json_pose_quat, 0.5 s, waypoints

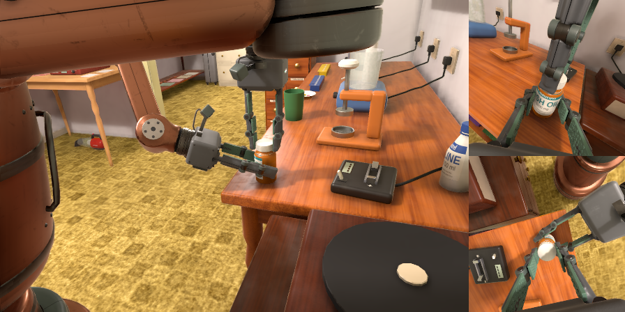R 601 -234 103, 0 0 -100, -42 91 0, 40. L 602 -234 38, 67 -64 -37, -69 -72 0, 46. Camera 133 -654 372, 60 67 -44, 72 -69 -7
{"right": {"position": [0.601, -0.234, 0.103], "rotation": [0.001, 0.217, -0.976, 0.001], "gripper": 0.040}, "left": {"position": [0.602, -0.234, 0.038], "rotation": [0.211, 0.769, -0.308, 0.519], "gripper": 0.046}}

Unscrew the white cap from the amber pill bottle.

{"right": {"position": [0.601, -0.234, 0.126], "rotation": [0.001, 0.249, -0.968, 0.000], "gripper": 0.030}, "left": {"gripper": 0.036}}
